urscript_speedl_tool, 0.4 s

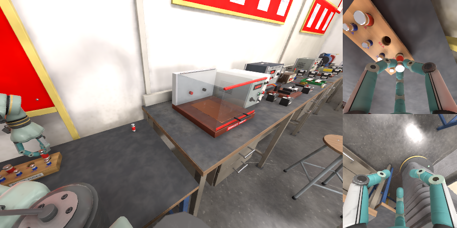R 416 353 82, 1 100 0, -67 0 -75, 50, tips 0 -33 146, 29 16 147, -28 17 147. L -599 425 388, 0 100 0, -41 0 91, 15, tips 0 16 146, 14 -8 146, -14 -8 146. Base. Head 40 30. Camera 1312, 0 50 86, 100 0 0

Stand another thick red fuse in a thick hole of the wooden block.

speedl(in_tool([0.000, 0.000, 0.000, 0.00, 0.00, 0.00]), a=5) # right
rq_move(166) # right
set_thumb([0.000, 0.000, 0.000]) # right
set_index([0.000, 0.000, 0.000]) # right
set_middle([0.000, 0.000, 0.000]) # right
speedl(in_tool([0.001, -0.001, 0.015, 0.00, 0.00, 0.00]), a=5) # left
rq_move(253) # left
set_thumb([0.000, 0.000, 0.000]) # left
set_index([0.000, 0.000, 0.000]) # left
set_middle([0.000, 0.000, 0.000]) # left
set_base([0.000, 0.000, 0.000])
set_head([0.00, 0.00])
